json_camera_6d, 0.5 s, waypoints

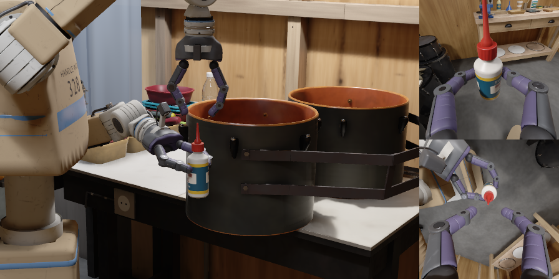R -22 -62 1400, -1 97 25, 100 4 -9, 39, tips 0 -28 146, 0 28 147. L -27 54 1434, 65 43 -62, -73 16 -66, 35, tips 0 25 145, 0 -26 145. Camera 628, 1 -97 -25
{"right": {"position": [-0.022, -0.062, 1.400], "rotation": [0.092, -0.248, 0.964, 0.996, 0.037, -0.086], "gripper": 0.039, "thumb": [0.000, -0.028, 0.146], "index": [0.000, 0.028, 0.147]}, "left": {"position": [-0.027, 0.054, 1.434], "rotation": [0.187, -0.887, -0.423, -0.734, 0.160, -0.660], "gripper": 0.035, "thumb": [0.000, 0.025, 0.145], "index": [0.000, -0.026, 0.145]}}

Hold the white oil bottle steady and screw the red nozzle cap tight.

{"right": {"position": [-0.024, -0.012, 1.415], "rotation": [0.030, -0.236, 0.971, 1.000, 0.010, -0.028], "gripper": 0.036, "thumb": [0.000, -0.027, 0.146], "index": [0.000, 0.026, 0.147]}, "left": {"position": [-0.027, 0.054, 1.434], "rotation": [0.187, -0.886, -0.423, -0.734, 0.160, -0.660], "gripper": 0.020, "thumb": [0.000, -0.007, 0.130], "index": [0.000, 0.019, 0.120]}}
